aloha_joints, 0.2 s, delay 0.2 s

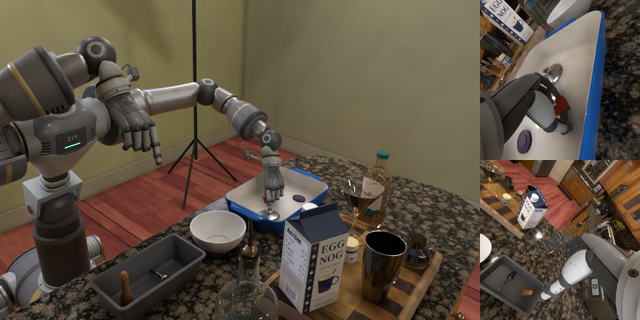R joints 137 32 -80 97 -96 97 -116, 600 -72 361, 0 0 -100, 100 0 0, 61, tips 13 -11 103, 13 89 104, 5 36 63, -9 34 55, -18 33 51. L joints -53 101 52 88 128 -45 -58, 579 429 3, 1 0 -100, -68 74 -1, 19, tips 14 -16 90, 15 -59 91, 5 -36 62, -8 -34 56, -18 -33 50. Torso joints 205. Camera 1203 -535 718, -55 71 -44, 78 62 3
[-0.926, 1.768, 0.902, 1.537, 2.228, -0.792, -1.019, 0.23, 0.014, -0.016, 0.090, 0.015, -0.059, 0.091, 0.005, -0.036, 0.062, -0.008, -0.034, 0.056, -0.018, -0.033, 0.050, 2.390, 0.561, -1.397, 1.697, -1.668, 1.687, -2.021, 0.75, 0.013, -0.011, 0.103, 0.013, 0.089, 0.104, 0.005, 0.036, 0.063, -0.009, 0.034, 0.055, -0.018, 0.033, 0.051, 0.205]

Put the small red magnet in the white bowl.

[-0.910, 1.761, 0.901, 1.543, 2.215, -0.807, -1.005, 0.16, 0.013, -0.021, 0.089, 0.014, -0.054, 0.090, 0.005, -0.036, 0.059, -0.008, -0.034, 0.053, -0.017, -0.033, 0.047, 2.391, 0.561, -1.396, 1.698, -1.668, 1.688, -2.020, 0.75, 0.013, -0.010, 0.103, 0.013, 0.089, 0.104, 0.005, 0.036, 0.063, -0.009, 0.034, 0.055, -0.018, 0.032, 0.051, 0.205]
